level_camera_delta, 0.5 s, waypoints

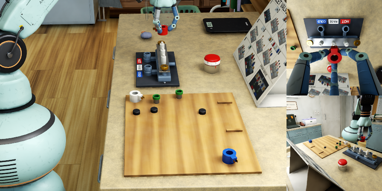R 63 661 1654, 0 100 0, 49 0 87, 32, tips 0 -24 146, 22 12 146, -20 12 146. Base. Camera 1697, -1 50 87, 100 2 0

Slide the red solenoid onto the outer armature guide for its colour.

R504537556501502499485t500511495i483491492m517492492 B500500500
